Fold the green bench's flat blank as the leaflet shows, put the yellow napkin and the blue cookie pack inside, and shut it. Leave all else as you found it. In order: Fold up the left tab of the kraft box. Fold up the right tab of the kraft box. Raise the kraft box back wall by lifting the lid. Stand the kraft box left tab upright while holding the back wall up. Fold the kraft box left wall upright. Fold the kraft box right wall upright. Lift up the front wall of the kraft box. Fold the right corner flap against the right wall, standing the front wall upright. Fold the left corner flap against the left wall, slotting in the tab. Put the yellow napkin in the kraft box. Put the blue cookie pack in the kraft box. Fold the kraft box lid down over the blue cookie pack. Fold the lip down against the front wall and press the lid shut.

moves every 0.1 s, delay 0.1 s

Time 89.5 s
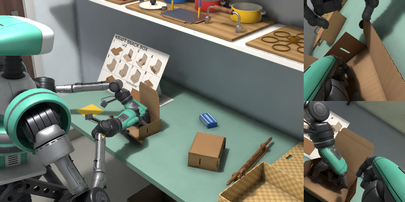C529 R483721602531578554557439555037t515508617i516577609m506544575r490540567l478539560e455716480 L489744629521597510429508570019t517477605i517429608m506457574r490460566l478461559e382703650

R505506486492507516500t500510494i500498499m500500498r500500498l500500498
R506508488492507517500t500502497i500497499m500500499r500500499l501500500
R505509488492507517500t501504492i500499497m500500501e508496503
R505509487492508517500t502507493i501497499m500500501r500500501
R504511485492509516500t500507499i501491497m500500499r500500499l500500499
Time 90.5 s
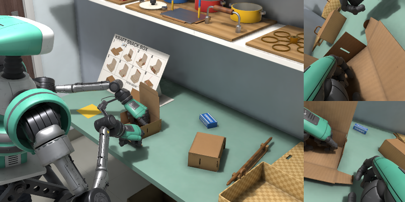C529 R481733584497595532593490537014t517526606i518566606m506544574r490540566l479540559e456715478 L489744629521597510429508570019t517477605i517429608m506457574r490460566l478461559e382703650

R497518488497510508500t500497500
R499510494 Lt503505506
R501504499
hold
hold
hold
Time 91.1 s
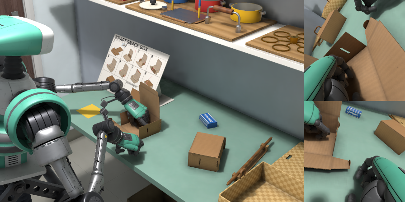C529 R479739579492595530596500526020t517523606i517571607m506543574r490540566l479539559e452717476 L489744628521597510429508570019t517477605i517429608m506457574r490460566l478461559e382703650

hold
R503502503
hold
R503502503
hold
hold
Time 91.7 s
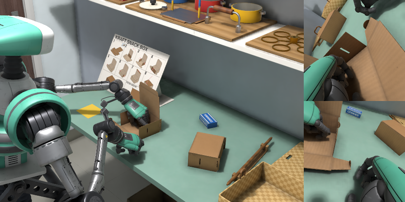C529 R479739580492595530596500526020t517523606i517571607m506543574r490540566l479539559e452717477 L489744628521597510429508569019t517477605i517429608m506457574r490460566l478461559e382703650

hold
R500507505503505501500e496503501
R499512508506510502500
R498512511508512502500
R498508513508512500500
R498503515507512499500
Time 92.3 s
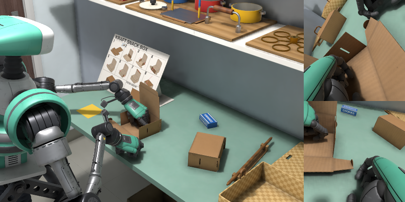C529 R479742583494593537599500516020t517523606i517571607m506543574r490540566l479539559e448719478 L489744628521597510429508569019t517477605i517429608m506457574r490460566l478461559e382703650

R499499515507511498500
R500497515507512497500
R502497515507513495500
R505496515507514495500
R509495515506513497500
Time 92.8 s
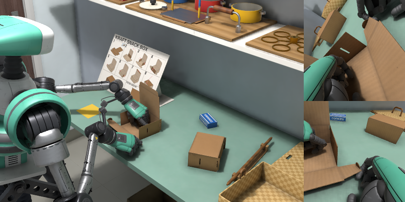C529 R478741590508587549600494495020t517523606i517572608m506543574r490540566l479539559e441725486 L489744628521597510429508569019t517478605i517429608m506457574r490460566l478461559e382703650

R515494514504508503500 Lt503504505
R519495514503503508500
R519495516502498508500e513499516
R516495520502495503500e514497514
R517496520502494500500e514496510
